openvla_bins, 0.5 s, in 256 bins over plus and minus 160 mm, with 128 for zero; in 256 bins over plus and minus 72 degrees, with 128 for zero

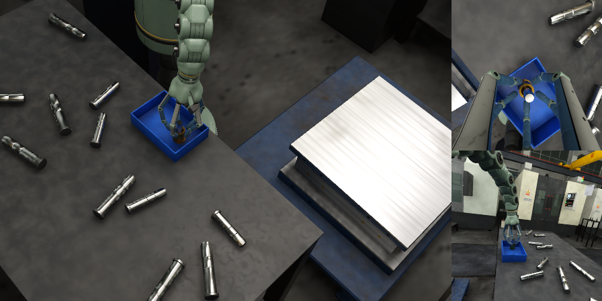R -136 -64 1552, -18 68 71, -75 -56 35, 42, tips 0 -26 192, 24 -8 191, 16 22 192, -17 24 191, -26 -9 192. Camera 1330, 9 -55 -83

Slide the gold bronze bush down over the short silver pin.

133 95 78 128 128 128 62 128 128 128 129 128 128 128 128 128 130 126 128 129 128 128
